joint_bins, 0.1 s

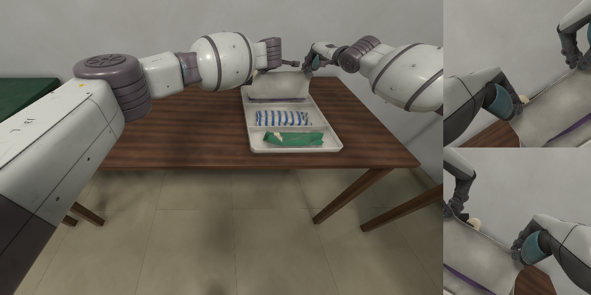R joints 109 53 -78 76 50 -27 36, 1022 -390 975, 50 7 -86, 86 10 50, 0, tips 22 50 153, 31 64 155, 5 60 154. L joints 117 5 -90 66 22 -57 77, 1018 -189 977, 50 -5 -87, -86 9 -50, 0, tips 21 -46 153, 26 -61 154, 6 -58 153. Torso joints 374. Base. Head 0 49. Camera 233 0 1321, 66 0 -75, 0 -100 0

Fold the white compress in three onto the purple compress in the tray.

128 126 127 124 130 130 126 1 128 128 128 128 128 128 128 128 128 127 127 128 125 127 130 128 0 128 128 128 128 128 128 128 128 128 128 128 128 128 128 128
